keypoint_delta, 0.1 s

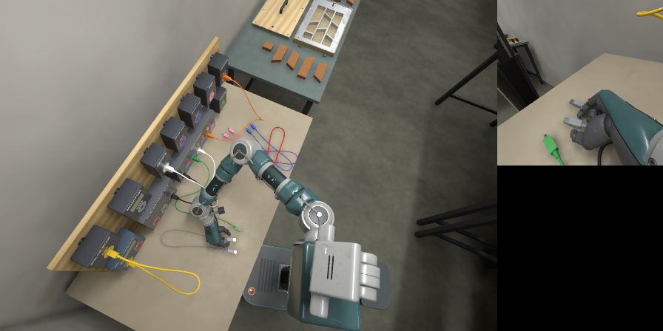R 9 1193 147, 62 78 -4, -6 0 -100, 14, tips 15 27 125, 15 68 126, 6 43 74, -10 40 66, -21 39 60. Base. Camera 1211, 8 91 40, 100 -9 0

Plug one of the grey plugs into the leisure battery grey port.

R502503499499501496500501505t500501499i500500500m500500500r500500500l501500500 B500500500
